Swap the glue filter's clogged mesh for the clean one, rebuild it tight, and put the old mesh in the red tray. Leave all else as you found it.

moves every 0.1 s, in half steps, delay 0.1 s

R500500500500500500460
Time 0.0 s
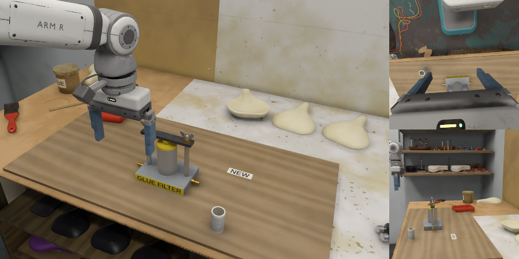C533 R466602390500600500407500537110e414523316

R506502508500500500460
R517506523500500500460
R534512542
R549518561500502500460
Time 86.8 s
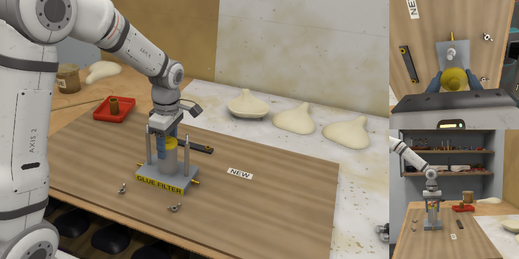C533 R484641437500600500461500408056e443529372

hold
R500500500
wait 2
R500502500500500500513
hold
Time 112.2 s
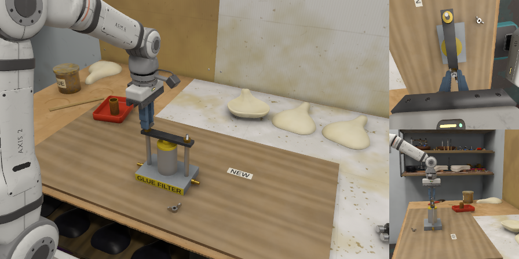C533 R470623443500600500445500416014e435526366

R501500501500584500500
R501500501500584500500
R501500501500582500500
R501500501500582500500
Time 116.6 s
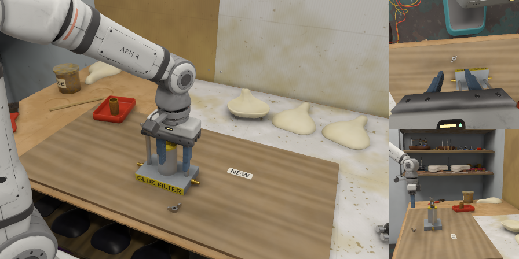C533 R491632404500600500403500522051e433524350

R500610500499418499500
R499602501499424499500
R500578500500442500500
R500552500500460500500
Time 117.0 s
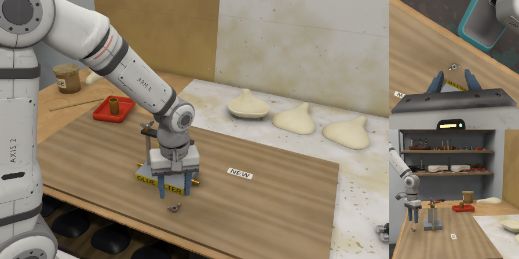C533 R491652403500600500404500471051e444526360

R500524500500480500500
R500508500
hold
hold
R500510500
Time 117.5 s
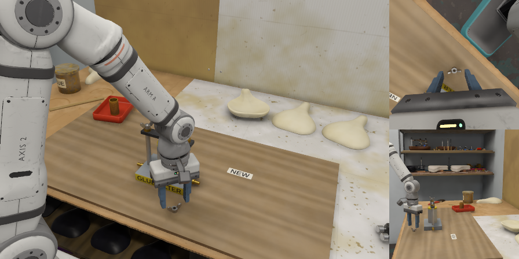C533 R491656403500600500407500462051e446527362

R499522501
R499530501
R499528501
R500516500
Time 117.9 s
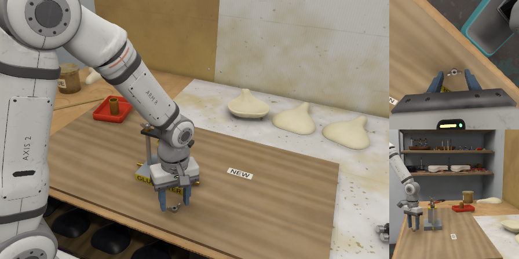C533 R491659404500600500407500462051e448528364

R500506500
R500500500501500499500
R500500500501500499479
hold
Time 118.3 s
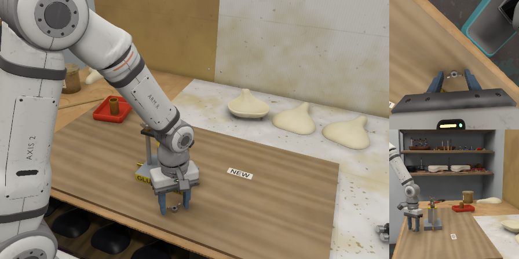C533 R491662404500600500407500462051e450528365

hold
hold
hold
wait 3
R500480500500492500500
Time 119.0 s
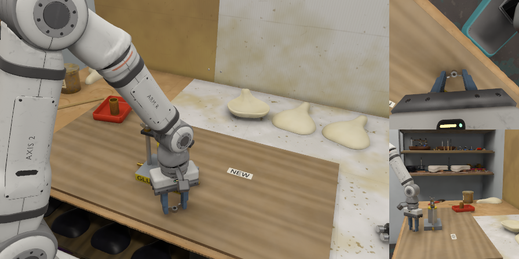C533 R491661404500600500407500462039e449528365

R500460500500482500500
R500436500500472500500
R500424500499464501500
R500416500499460501500
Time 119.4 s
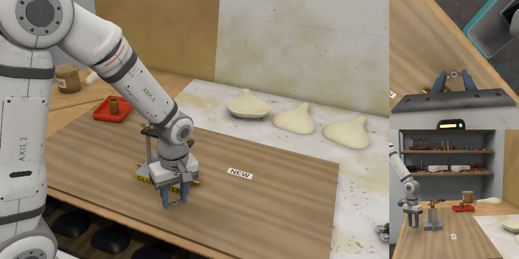C533 R491654404500600500412501452039e445526361

R499418499500460500500
R500418500500462500500
R500418500500462500500
R501418501500462500500
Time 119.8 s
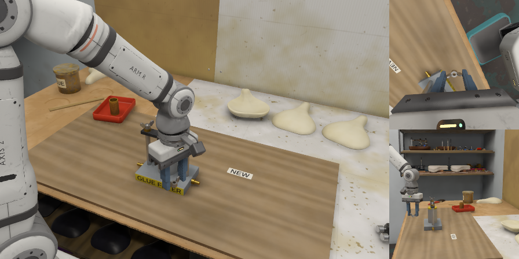C533 R491637404500600500429500430039e435524353

R500422503500460500500
R503430511500460500500
R506440523500462500500
R510452535499462501500
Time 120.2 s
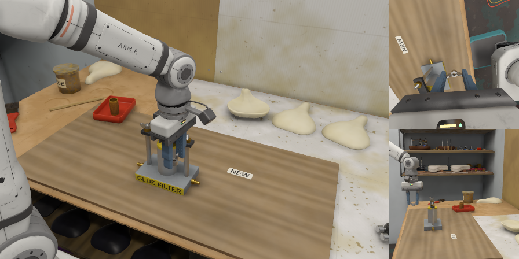C533 R491620405500600501455501411039e429523347

R513466547499462501500
R517482562500460500500
R520492574501460499500
R521498578500462500500
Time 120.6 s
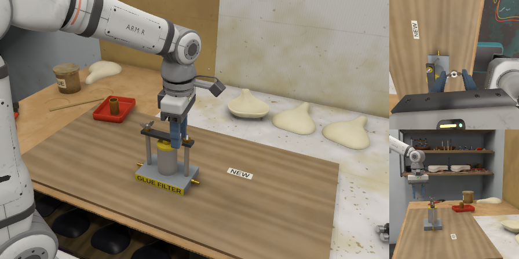C533 R494613416500600500481500402039e435524354

R520502574500464500500
R515510558500472500500
R510516541501480499500
R504522521
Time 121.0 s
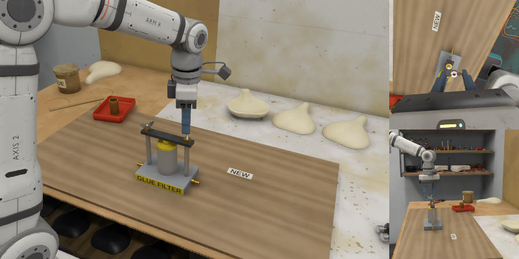C533 R497614429500600499503499400039e440526361

R503524508
R500516500500500500500
hold
hold
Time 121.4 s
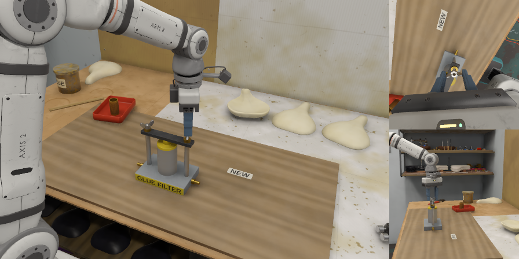C533 R498618431500600500507500400039e442527364

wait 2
R500502500
R501504501
R501506501
R500508500
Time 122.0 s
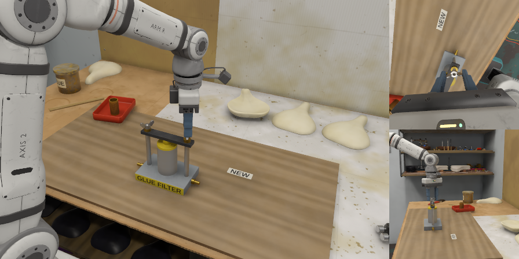C533 R498619432500600500507500400039e443527365

R500510497
R500510500
R501512501
R500510500
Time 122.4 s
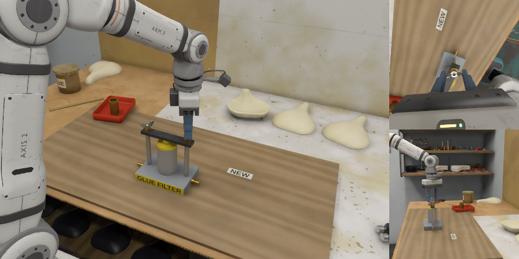C533 R498621431500600500507500400039e443527365

hold
hold
R501502499500500500512
hold
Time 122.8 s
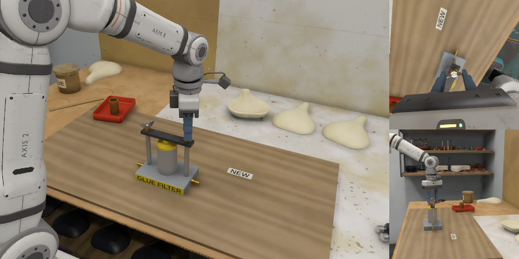C533 R498622431500600500507500400039e443527365

hold
hold
R501498501
R517492503
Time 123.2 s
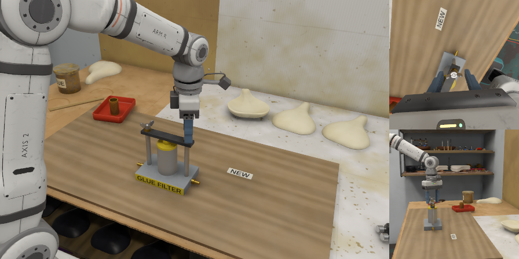C533 R498622431500600500507500400051e444527365

R531488506
R525492517
R508498525
R484500516
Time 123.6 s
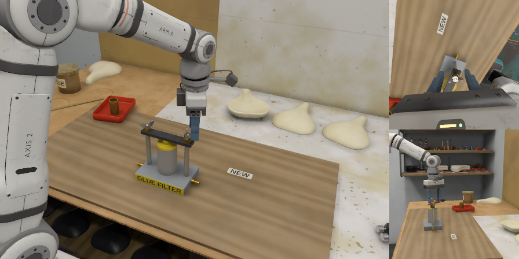C533 R502621434500600500507500400051e446528368

R467500501
R451500501
R446500514501500501500
R463500531
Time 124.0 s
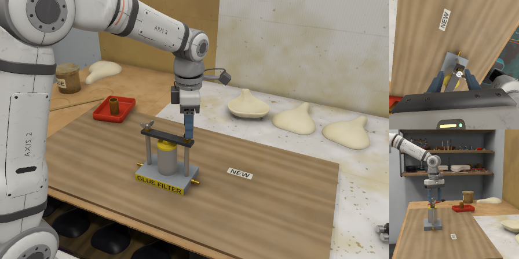C533 R495621435500600500507500400051e443527367

R490500541
R521500541
R545500528
R557500503
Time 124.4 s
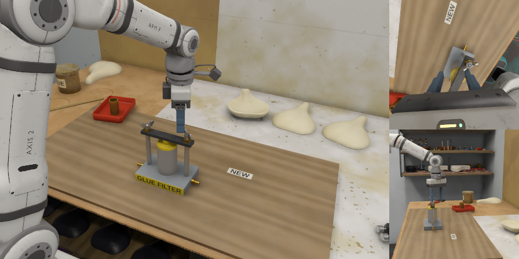C533 R495621443500600500507500400051e446529372

R552500479
R526500460
R497500455
R465500465
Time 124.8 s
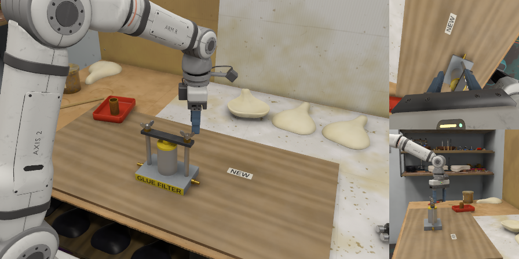C533 R502621438499600500507500400051e447529370

R446500483
R445500510
R460500531
R493500544
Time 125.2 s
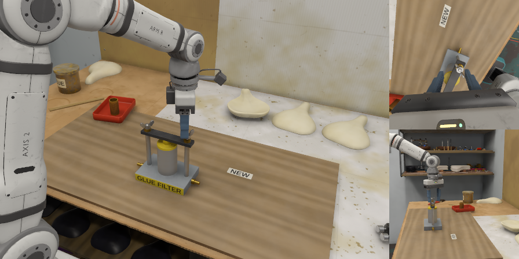C533 R494621436500600500507500400051e443527366

R520500542
R545500528
R557500506
R550500479
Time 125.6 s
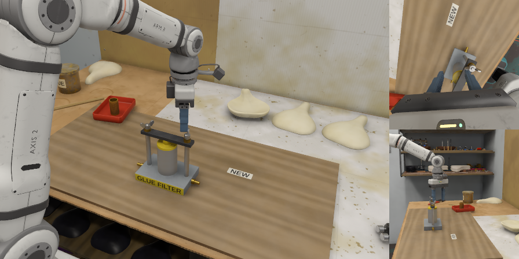C533 R498621443500600500507500400051e448530373

R526500460
R493498456
R466500463
R449500483
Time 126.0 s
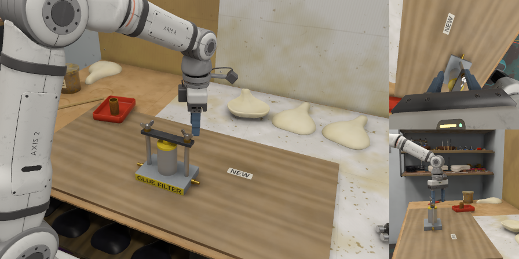C533 R502621438500600501507501400051e447529370

R443500506
R460500531
R487500544
R521500541
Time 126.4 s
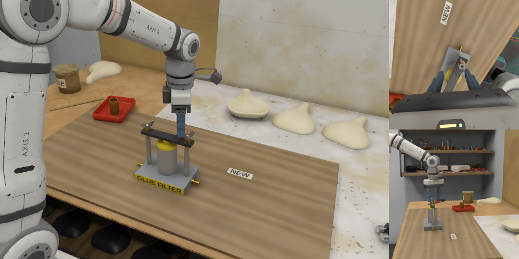C533 R492621439500600500507500400051e443528369

R545500528
R555500504
R551500480
R527502462
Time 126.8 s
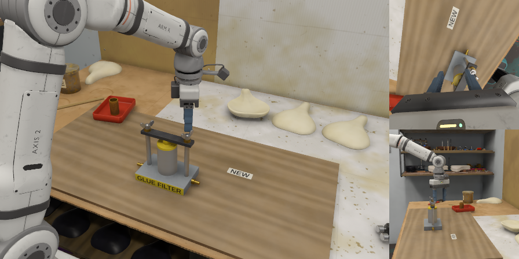C533 R499621443499600500507500400051e447530373

R497500455
R468500462
R452500472
R472506477
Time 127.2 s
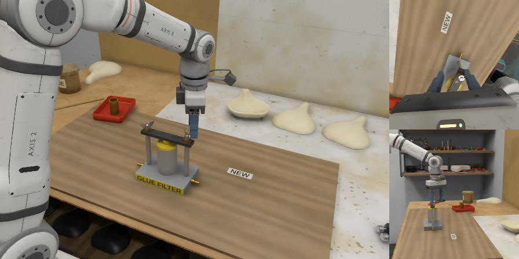C533 R499622435500600501507501400051e444527367

R501512479
R514510486
hold
hold
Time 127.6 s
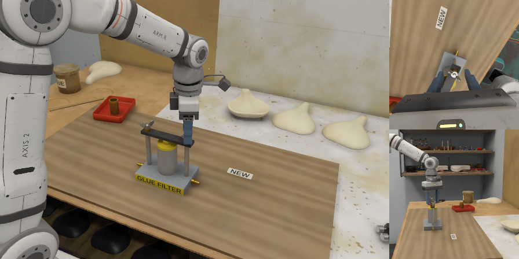C533 R498624431500600500507500400051e444527365

hold
R500500500500500500460
R500500500500500500460
R500500500500500500460
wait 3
R500500500500500500460
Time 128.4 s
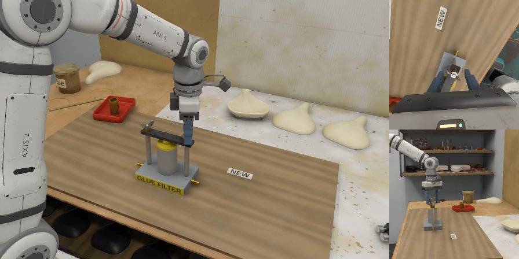C533 R498624431500600500507500400046e444527366

R500500500500500500462
hold
hold
R500498500
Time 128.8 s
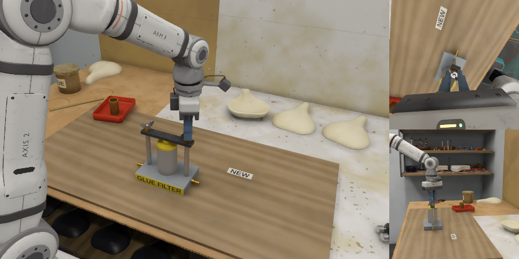C533 R498624431500600500507500400015e444527366

hold
R500498500500508500500
R500498500500546500500
R500498500500586500500
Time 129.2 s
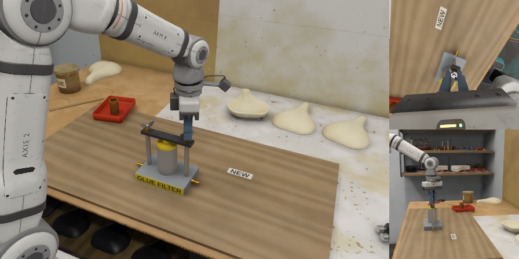C533 R498624431500600500502500400014e444527366

R500498500500610500500
R500498500500614500500
R500498500500616500500
R501498501500616500500
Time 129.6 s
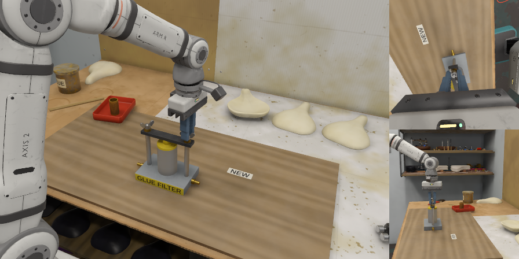C533 R498624431500600500440500420014e444527366

R501498501500616500500
R501498501500616500500
R501500501500616500500
R501500501500614500500
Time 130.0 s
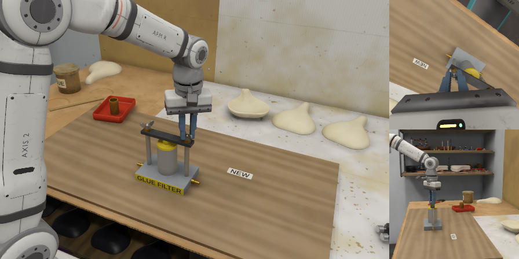C533 R498624431500600500401500489014e444527366

R501500501500604500500
R503500503501592499500
R503500503501584499500
R503500503501584499500
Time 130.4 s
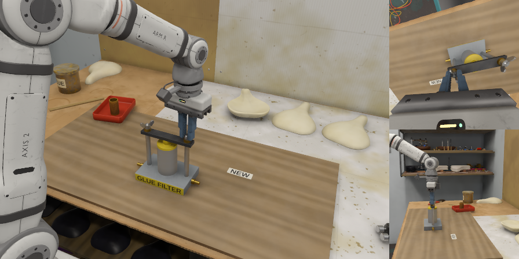C533 R497624431500600500419500559014e444527366

R504500501501584499500
R504500501501580499500
R504500501501562499500
R500500500500494500500
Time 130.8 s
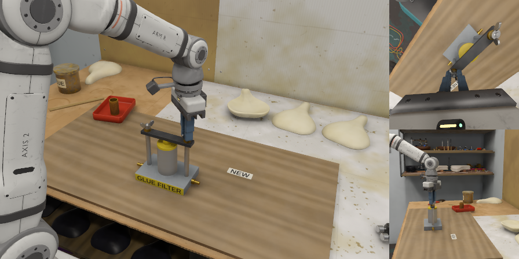C533 R497624431500600500470500595014e444527366

hold
hold
hold
hold
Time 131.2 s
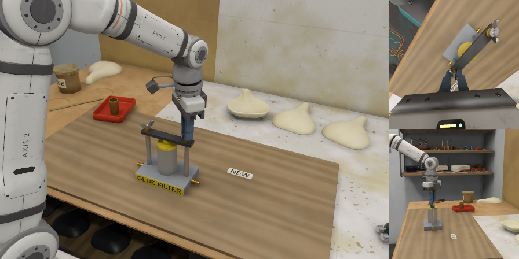C533 R497624431500600500463500593014e444527366

R500500500500542500500
R500500500500580500500
R500500500500568500500
R500500500500530500500
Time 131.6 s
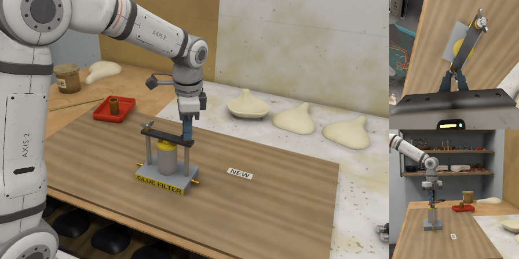C533 R497624431500600500495500600014e444527366

hold
hold
R500500500500504500513
hold
hold
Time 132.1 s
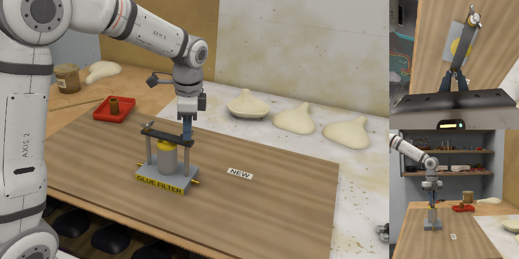C533 R497624431500600500500500600018e444527366

hold
hold
hold
R500498500
R500486500
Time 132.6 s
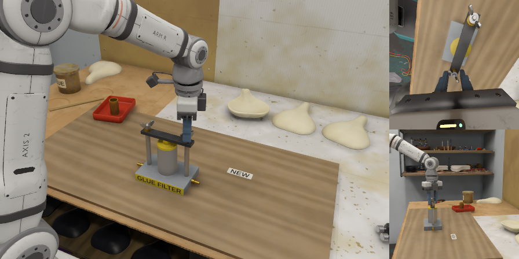C533 R497624432500600500501500600027e444527366

R500470500
R499450499
R500434500
R500426500
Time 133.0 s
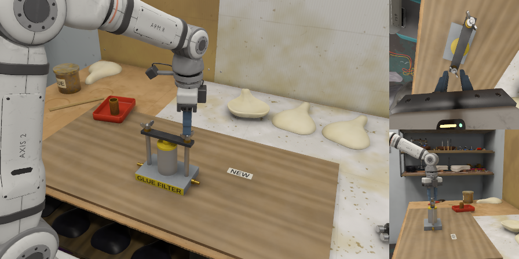C533 R497616431500600500501500600027e442527364

R500428500
R500444500
R500462500
R500482500
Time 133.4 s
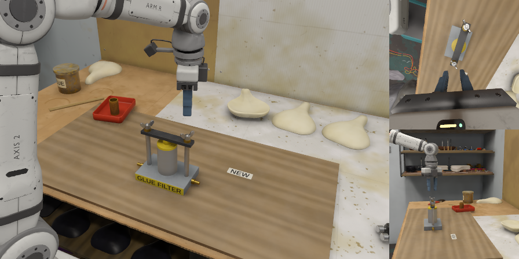C533 R497603431500600500501500600027e440526361

hold
hold
hold
hold
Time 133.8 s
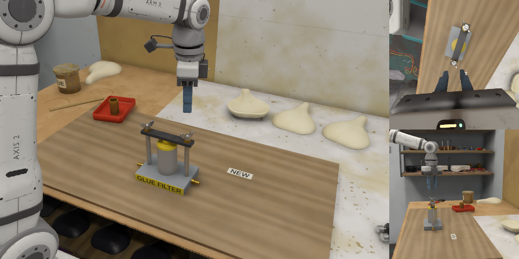C533 R497602432500600500501500600027e440526361

hold
hold
hold
hold
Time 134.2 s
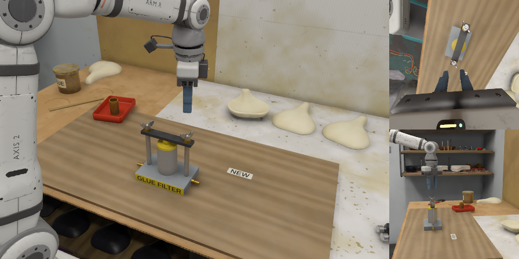C533 R497602432500600500501500600027e440526361

done
